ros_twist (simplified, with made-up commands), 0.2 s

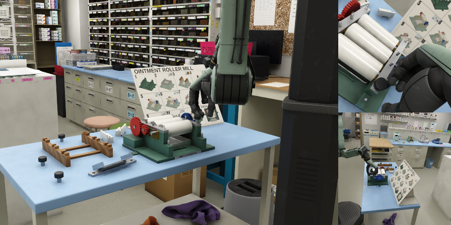R 253 -344 135, -18 9 -98, 88 -43 -20, 33, tips 19 29 148, 30 82 150, 7 81 150, -14 48 80. Base. Camera -135 867 420, 39 -89 -22, -92 -40 2

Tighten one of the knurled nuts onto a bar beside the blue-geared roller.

twist: {linear: {x: 0.070, y: 0.070, z: -0.015}, angular: {x: -0.05, y: -0.06, z: 0.85}}
gripper: {position: 0.033}
thumb: {thumb_x: 0.000, thumb_y: 0.000, thumb_z: 0.000}
index: {index_x: 0.006, index_y: 0.016, index_z: 0.006}
middle: {middle_x: 0.000, middle_y: 0.000, middle_z: 0.000}
ring: {ring_x: 0.000, ring_y: 0.000, ring_z: 0.000}
cmd_vel: {linear: {x: 0.000, y: 0.000}, angular: {z: 0.00}}
